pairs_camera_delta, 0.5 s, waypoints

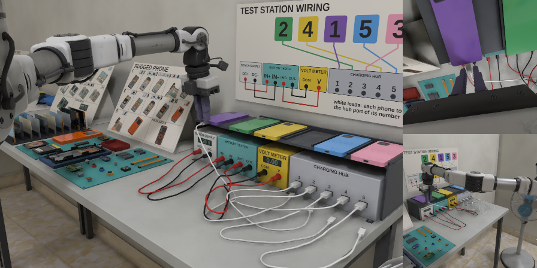R 7 -53 1120, 12 92 37, 68 19 -70, 16. Camera 407, -1 -96 -27

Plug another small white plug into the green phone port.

position x=+44 y=+39 z=-181 rotation rx=-1.2 ry=+2.3 rz=+2.0
